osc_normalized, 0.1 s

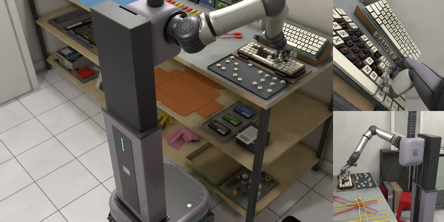R 558 -217 30, -1 0 -100, 100 -5 -1, 6, tips 15 26 90, 15 50 92, 6 38 53, -9 36 47. Base. Camera -784 -1043 976, 50 60 -62, 75 -66 -4

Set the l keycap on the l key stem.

[0.000, 0.000, 0.000, 0.000, 0.000, 0.000, 0.87, 0.000, -0.019, 0.006, 0.000, 0.019, 0.006, 0.000, 0.000, 0.000, 0.000, 0.000, 0.000, 0.000, 0.000, 0.000]
